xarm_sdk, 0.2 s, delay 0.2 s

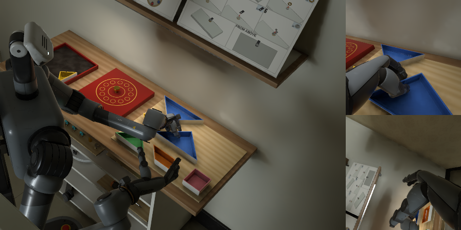R 354 -317 406, 53 84 13, 82 -48 -31, 96, tips 17 -13 122, 29 106 123, 6 107 125, -18 107 121. L 654 50 37, 46 -31 -84, -41 -91 11, 20, tips 17 -29 124, 25 -65 125, 6 -65 125, -13 -40 66. Base. Camera -78 -1035 1399, 39 61 -69, 89 -44 12
right.set_servo_cartesian([354.5, -316.8, 406.4, -67.2, -70.5, -54.1])
right.set_gripper_position(850)
right.move_thumb(16.8, -12.7, 121.9)
right.move_index(29.1, 106.0, 123.5)
right.move_middle(5.6, 107.0, 124.6)
right.move_ring(-18.0, 106.8, 121.1)
left.set_servo_cartesian([654.5, 50.0, 36.5, 172.7, -32.6, -20.4])
left.set_gripper_position(177)
left.move_thumb(16.6, -28.7, 123.6)
left.move_index(25.1, -64.9, 124.6)
left.move_middle(5.6, -65.4, 124.8)
left.move_ring(-13.1, -39.8, 65.9)
base.move(0.0, 0.0, 0.0)

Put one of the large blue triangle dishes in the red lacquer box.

right.set_servo_cartesian([354.4, -316.8, 406.4, -67.2, -70.5, -54.1])
left.set_servo_cartesian([654.0, 49.4, 33.0, 172.6, -32.6, -20.3])
left.set_gripper_position(115)
left.move_thumb(16.7, -33.7, 123.6)
left.move_index(25.1, -59.9, 124.6)
left.move_middle(5.6, -59.3, 124.8)
left.move_ring(-13.1, -39.9, 67.5)
